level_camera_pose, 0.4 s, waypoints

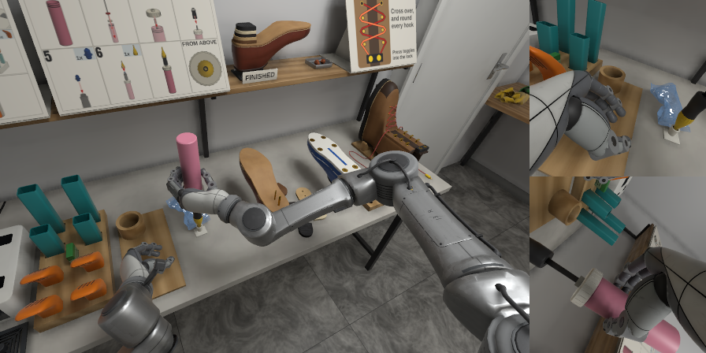R -156 480 517, -35 -2 94, -94 0 -35, 40, tips 14 20 134, 25 76 135, 7 76 136, -11 76 131. L -221 649 389, 36 66 66, 88 0 -48, 30, tips 15 -28 134, 25 -74 135, 7 -74 135, -11 -44 72. Base. Camera 713, 5 67 74, 100 -7 0
R461620379465498594406500465040t500500500i500500500m500500500r500500500 L445662347536566566588500452030t500500500i500500500m500500500r500500500 B500500500

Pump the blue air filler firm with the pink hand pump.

R461629379465498594406500465025t501533490i498483495m499490497r500494498
